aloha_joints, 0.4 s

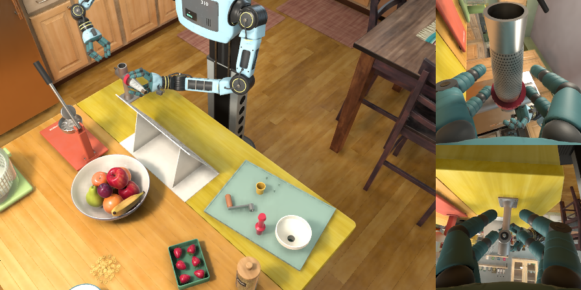R joints 42 96 -69 97 -37 61 -18, 384 -382 140, 15 69 -71, -99 13 -9, 30, tips 19 -23 131, 19 23 131, -19 23 131, -19 -23 131. L joints 19 12 -77 86 -104 -41 -63, 433 -145 140, 76 -61 23, -25 4 97, 62, tips 18 39 131, 19 -39 131, -19 -32 131, -19 33 131. Torso joints 856. Base. Camera 1296 966 1360, -51 -37 -77, -60 80 1
[0.328, 0.218, -1.343, 1.507, -1.809, -0.710, -1.099, 0.56, 0.018, 0.039, 0.131, 0.019, -0.039, 0.131, -0.019, -0.032, 0.131, -0.019, 0.033, 0.131, 0.724, 1.672, -1.202, 1.690, -0.652, 1.067, -0.321, 0.27, 0.019, -0.023, 0.131, 0.019, 0.023, 0.131, -0.019, 0.023, 0.131, -0.019, -0.023, 0.131, 0.856, 0.000, 0.000, 0.000]

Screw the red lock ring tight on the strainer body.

[0.190, 0.215, -1.168, 1.723, -1.226, -0.525, -1.636, 0.56, 0.018, 0.039, 0.131, 0.019, -0.040, 0.131, -0.019, -0.034, 0.130, -0.019, 0.030, 0.130, 0.725, 1.670, -1.201, 1.688, -0.654, 1.068, -0.320, 0.27, 0.019, -0.023, 0.131, 0.019, 0.024, 0.131, -0.019, 0.023, 0.131, -0.019, -0.023, 0.131, 0.856, 0.000, 0.000, 0.000]
